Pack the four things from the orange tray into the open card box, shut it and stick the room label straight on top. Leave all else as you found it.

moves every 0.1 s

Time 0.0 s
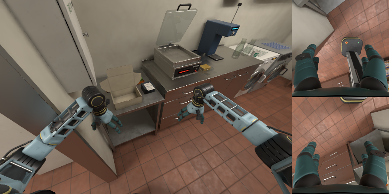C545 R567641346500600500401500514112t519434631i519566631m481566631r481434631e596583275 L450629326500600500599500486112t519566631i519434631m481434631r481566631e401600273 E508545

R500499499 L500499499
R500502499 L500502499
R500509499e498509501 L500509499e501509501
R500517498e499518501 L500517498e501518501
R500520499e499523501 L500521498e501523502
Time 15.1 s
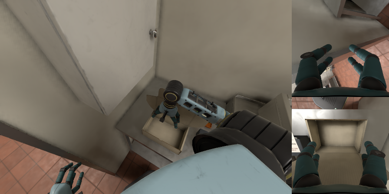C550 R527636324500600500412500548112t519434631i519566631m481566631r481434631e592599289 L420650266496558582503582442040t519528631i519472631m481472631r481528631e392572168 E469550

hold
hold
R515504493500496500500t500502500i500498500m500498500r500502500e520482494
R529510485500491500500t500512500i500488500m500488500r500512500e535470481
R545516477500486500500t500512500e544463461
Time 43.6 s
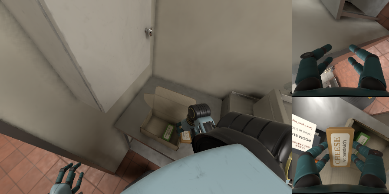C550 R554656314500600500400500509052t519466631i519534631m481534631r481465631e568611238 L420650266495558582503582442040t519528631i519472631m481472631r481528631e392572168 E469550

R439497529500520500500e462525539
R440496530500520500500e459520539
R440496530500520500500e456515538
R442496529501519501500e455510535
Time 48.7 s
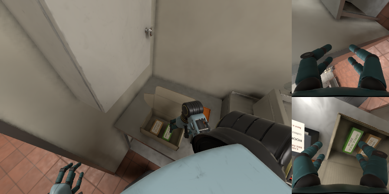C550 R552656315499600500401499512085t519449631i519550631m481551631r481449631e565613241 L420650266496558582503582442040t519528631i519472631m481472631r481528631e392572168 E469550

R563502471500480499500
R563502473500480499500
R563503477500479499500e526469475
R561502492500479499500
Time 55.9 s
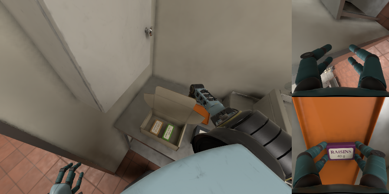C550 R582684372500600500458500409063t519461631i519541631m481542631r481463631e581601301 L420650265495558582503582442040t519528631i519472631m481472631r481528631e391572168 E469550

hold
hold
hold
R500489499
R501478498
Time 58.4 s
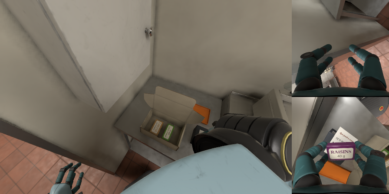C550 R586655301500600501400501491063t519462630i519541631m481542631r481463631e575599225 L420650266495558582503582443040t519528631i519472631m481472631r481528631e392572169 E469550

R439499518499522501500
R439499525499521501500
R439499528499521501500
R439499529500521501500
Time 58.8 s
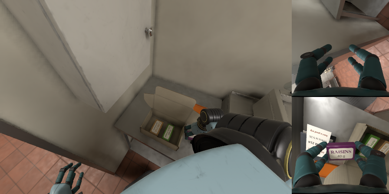C550 R565655308500600500401500517063t519462630i519541631m481542631r481463631e568608232 L420650266495558582503582442040t519528631i519472631m481472631r481528631e392572169 E469550

R439498529500520500500
R441498528500520500500
R447498525500518501500e464519533
R456498521500515501500e467513526
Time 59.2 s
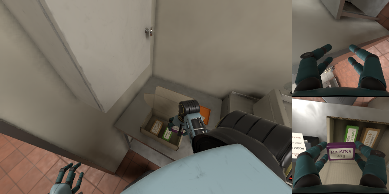C550 R544654318501600500409501541063t519462630i519541631m481542631r481463631e557617245 L420650266495558582503582442040t519528631i519472631m481472631r481528631e392572168 E469550

R472498513
R487499506501504501500
hold
hold
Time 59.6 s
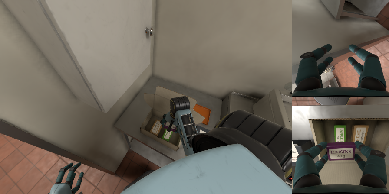C550 R537654321500600500412500548063t519462630i519541631m481542631r481463631e551619249 L420650266495558582503582442040t519528631i519472631m481472631r481528631e392572168 E469550

hold
hold
hold
R501500501
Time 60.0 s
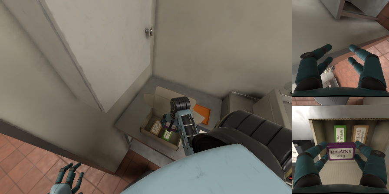C550 R537654321500600500412500548063t519462630i519541631m481542631r481463631e551619248 L420650266495558582503582442040t519528631i519472631m481472631r481528631e392572168 E469550

R501501501
hold
hold
hold
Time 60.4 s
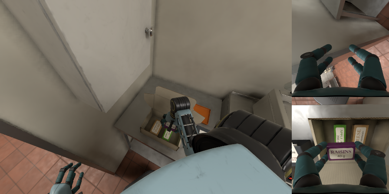C550 R537654321500600500412500548063t519462630i519541631m481542631r481463631e551619249 L420650266495558582503582442040t519528631i519472631m481472631r481528631e392572168 E469550

R501511500
R501523499
R501537499
R501543499500500500500
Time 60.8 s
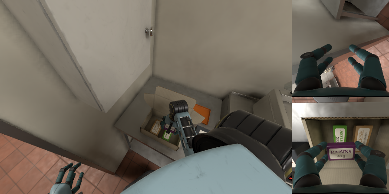C550 R537663322500600500412500548063t519462630i519541631m481542631r481463631e552618248 L420650266495558582503582442040t519528631i519472631m481472631r481528631e392572168 E469550

R501539500
R501530499
R501519500
R501513499t500507500i500489499m500490500r500510499
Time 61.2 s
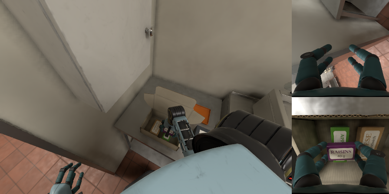C550 R537673321500600500412500548063t519462630i519541631m481542631r481463631e552618247 L420650266495558582503582442040t519528631i519472631m481472631r481528631e392572168 E469550

R501507500t500502500i500496500m500497500r500503500
Rt500499500i500501500m500501500r500499500
Rt500497500i500503500m500503500r500497500
Rt500495500i500505500m500505500r500495500
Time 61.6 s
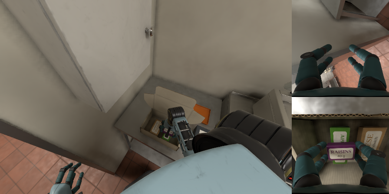C550 R537674322500600500412500548068t519459631i519543631m481544631r481460631e552618247 L420650266495558582503582442040t519528631i519472631m481472631r481528631e392572168 E469550

Rt500492500i500507500m500507500r500491500
Rt500494500i500504500m500504500r500493500
Rt500497500i500501500m500499500
Rm500498500r500499500
hold
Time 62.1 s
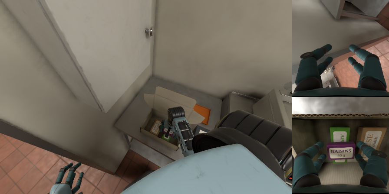C550 R537674322500600500412500548078t519453631i519547631m481547631r481454631e552618247 L420650266495558582503582442040t519528631i519472631m481472631r481528631e392572168 E469550

hold
R501485499
R502469499t500507500i500494500m500494500r500506500e498500500
R510454495500501500500t500513500i500488500m500488500r500512500e500500498
R520450491i500488500m500488500e504498495
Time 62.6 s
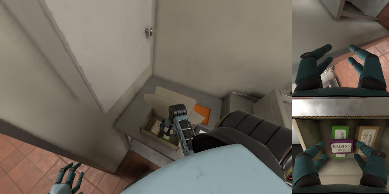C550 R538666321500600501412500548068t519459631i519543631m481543631r481458631e552618246 L420650266495558582503582442040t519528631i519472631m481472631r481528631e392572168 E469550

R536459483499503500500t500503500i500495500m500495500r500505500
R550474476499504500500t500506500i500490499m500490499r500510499
R560489471499505500500t500502500i500498500m500498500r500502500
R564497470500505500500t500506499i500493499m500493499r500507499e528480467
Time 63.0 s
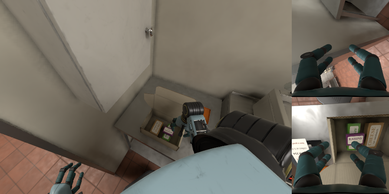C550 R552655314499600500414499551050t519467631i519533631m481533631r481468631e557615239 L420650266496558582503582442040t519528631i519472631m481472631r481528631e392572168 E469550

R565500472500506499500t500499500i500501500m500501500r500498500e529478470
R566501475500506499500e525480475
R566501477499506499500e517483481
R566502482499506499500
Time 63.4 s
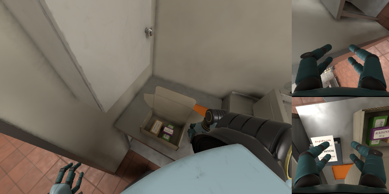C550 R575655305499600500418499557051t519466631i519533631m481533631r481466631e565608230 L420650266496558582503582442040t519528631i519472631m481472631r481528631e391572169 E469550

R563501499500506499500
R559501519500507499500
R554501538500507499500
R548501550500507499500
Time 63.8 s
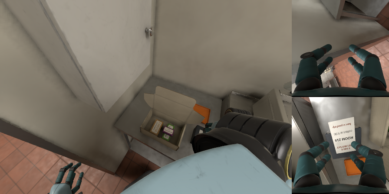C550 R595655309499600500423499563051t519466631i519533631m481534631r481466631e574608236 L420650266496558582503582443040t519528631i519472631m481472631r481528631e392572169 E469550

R540503557500506499500
R531505562500506499500
R524508565500506499500
R520509566501506499500
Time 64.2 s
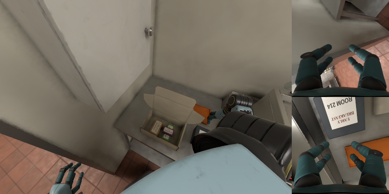C550 R608657328499600499428500569051t519466631i519533631m481534631r481466631e583610257 L420650266496558582503582442040t519528631i519472631m481472631r481528631e391572168 E469550

R513513567501505499500
R508516565501505498500
R503517559501505498500
R501515549
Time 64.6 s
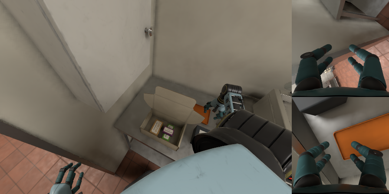C550 R611663350499600499432500573051t519466631i519533631m481534631r481466631e586607279 L420650265495558582503582442040t519528631i519472631m481472631r481528631e391572168 E469550

R500509531501502499500
R499504514501501499500
R499500503
hold
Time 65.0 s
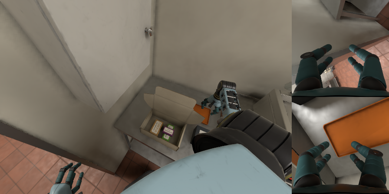C550 R612665358500600499434500575051t519466631i519533631m481534631r481466631e586605287 L420650265495558581503582442040t519528631i519472631m481472631r481528631e391572168 E469550

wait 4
R499499499
hold
hold
hold
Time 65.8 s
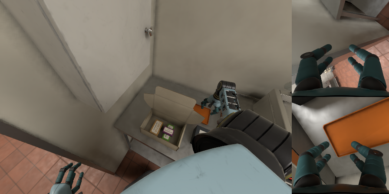C550 R611665358500600500434500575051t519466631i519533631m481534631r481466631e586605286 L420650265495558582503582442040t519528631i519472631m481472631r481528631e391572168 E469550

hold
Re513491496
R501499500e529478493
R501499499e541465493
Re542457497
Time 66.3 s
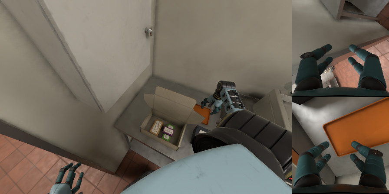C550 R612665359501600500434501575051t519466631i519534631m481534631r481466631e593600285 L420650265495558582503582442040t519528631i519472631m481472631r481528631e392572168 E469550

Re538452503
Re532449509
Re526445515
Re519444521
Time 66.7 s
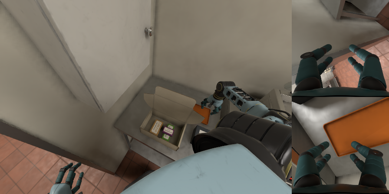C550 R611665358501600500433501575052t519466631i519534631m481534631r481466631e605583287 L420650265495558582503582442040t519528631i519472631m481472631r481528631e391572168 E469550

Re511444526
Re504452526
Re499467521
R499499499
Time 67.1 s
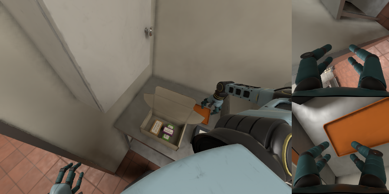C550 R611665358500600500434500575052t519466631i519534631m481534631r481466631e607566296 L420650265495558582503582442040t519528631i519472631m481472631r481528631e391572168 E469550

hold
hold
hold
B501500501
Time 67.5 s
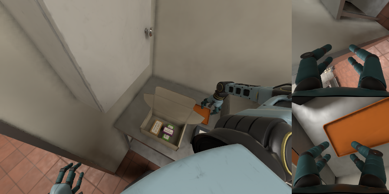C550 R611665358500600500434500575052t519466631i519534631m481534631r481466631e607565297 L420650265495558582503582442040t519528631i519472631m481472631r481528631e391572168 E469550

B504501510
B511503526
B518506544
B524508557
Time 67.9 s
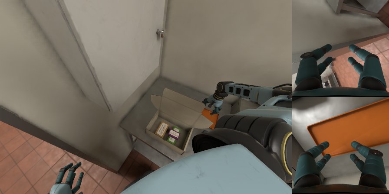C550 R611666359499600500434499575052t519466631i519534631m481534631r481466631e608565294 L419650266495558582503582443040t519528631i519472631m481472631r481528631e390572170 E469550

B527509566
B529509570
B529509569
B526508562
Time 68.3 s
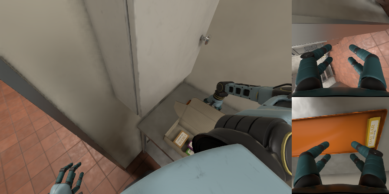C550 R611666358500600500434500575052t519466631i519534631m481534631r481466631e610565293 L420650265495558581503582442040t519528631i519472631m481472631r481528631e392572169 E469550

B521506551
B514504536
B507502518
hold
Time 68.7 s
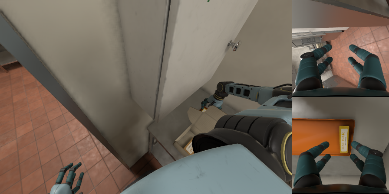C550 R612665358500600500434500575052t519466631i519534631m481534631r481466631e608565296 L421650265496558582503582442040t519528631i519472631m481472631r481528631e392572167 E469550

hold
hold
hold
hold
